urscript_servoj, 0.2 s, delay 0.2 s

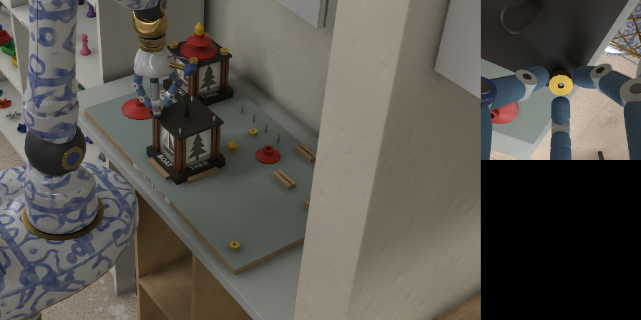R joints -11 1 15 127 -5 51 -148, 358 126 163, 4 -5 -100, -100 5 -4, 25, tips 0 -20 146, 18 11 147, -18 10 147. Torso joints 550. Base. Camera -397 -1144 1173, 49 62 -62, 81 -58 5
servoj([-0.1852, 0.0189, 0.2639, 2.2218, -0.0830, 0.8866, -2.5914])
rq_move(210)
set_thumb([0.000, -0.020, 0.146])
set_index([0.018, 0.011, 0.147])
set_middle([-0.018, 0.010, 0.147])
set_torso([0.550])
set_base([0.000, 0.000, 0.0000])

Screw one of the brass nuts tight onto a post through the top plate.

servoj([-0.1787, 0.0223, 0.2654, 2.2311, -0.0806, 0.8668, -2.9247])
set_thumb([0.000, -0.021, 0.146])
set_middle([-0.018, 0.009, 0.147])
set_base([0.000, 0.000, 0.0002])
